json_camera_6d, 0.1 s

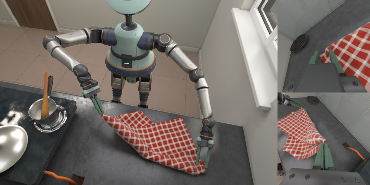R -193 101 861, 38 90 20, -75 43 -51, 2. L 343 389 911, -19 98 -8, -82 -12 56, 36. Camera 1014, 3 -60 -80
{"right": {"position": [-0.193, 0.101, 0.861], "rotation": [0.544, -0.045, -0.838, -0.746, 0.432, -0.508], "gripper": 0.002}, "left": {"position": [0.343, 0.389, 0.911], "rotation": [-0.542, -0.172, -0.823, -0.818, -0.117, 0.563], "gripper": 0.036}}

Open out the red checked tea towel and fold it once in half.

{"right": {"position": [-0.193, 0.101, 0.861], "rotation": [0.544, -0.045, -0.838, -0.746, 0.431, -0.508], "gripper": 0.000}, "left": {"position": [0.344, 0.388, 0.910], "rotation": [-0.542, -0.172, -0.823, -0.818, -0.116, 0.563], "gripper": 0.026}}
